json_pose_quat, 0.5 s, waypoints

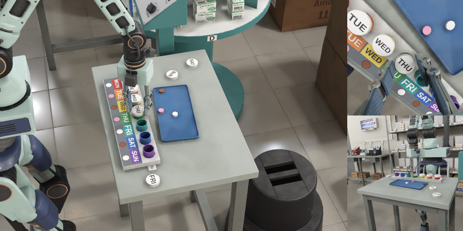R 415 -5 55, -1 -1 -100, 86 -51 0, 46. Camera 226 -1313 1329, 16 69 -71, 97 -24 -1
{"arm": {"position": [0.415, -0.005, 0.055], "rotation": [0.001, 0.869, 0.494, -0.005], "gripper": 0.046}}

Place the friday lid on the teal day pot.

{"arm": {"position": [0.414, -0.008, 0.074], "rotation": [0.001, 0.869, 0.495, -0.005]}}
